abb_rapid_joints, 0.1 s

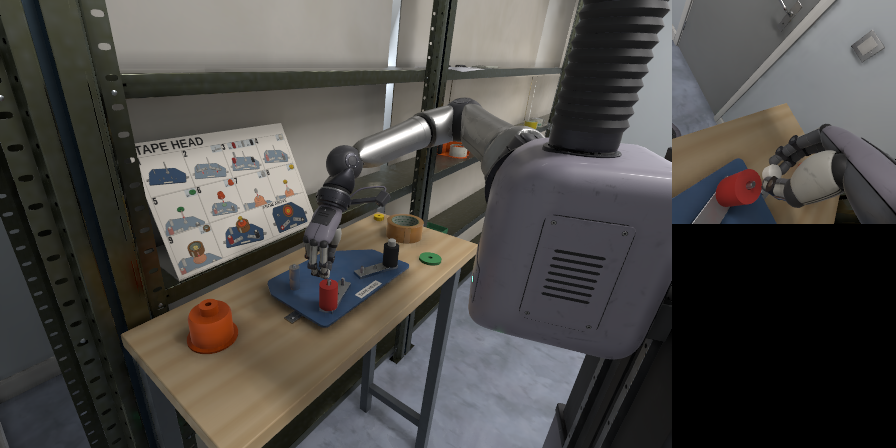R joints 114 68 57 126 -64 -46 -43, 375 -98 1013, 1 1 -100, 8 100 1, 12, tips 13 27 105, 20 51 106, 6 51 105, -8 36 48. Torso joints 846. Base. Camera 148 439 1370, 33 -85 -41, -93 -37 2
MoveAbsJ [114.4,68.4,56.9,125.8,-63.7,-46.1,-43.5], vmax, fine, tool0;
g_MoveTo 11.5;
Set_thumb [13.0,26.8,104.7];
Set_index [20.2,50.6,105.7];
Set_middle [5.6,51.1,104.8];
Set_ring [-8.3,35.6,47.9];
Set_torso [846.0];
Set_base [0.0,0.0,0.0];

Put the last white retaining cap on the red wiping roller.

MoveAbsJ [114.3,70.5,56.1,126.1,-64.0,-47.1,-45.1], vmax, fine, tool0;
g_MoveTo 0.0;
Set_thumb [14.4,35.6,102.4];
Set_index [19.1,44.8,103.9];
Set_middle [5.4,48.8,104.0];
Set_ring [-8.3,36.2,48.2];
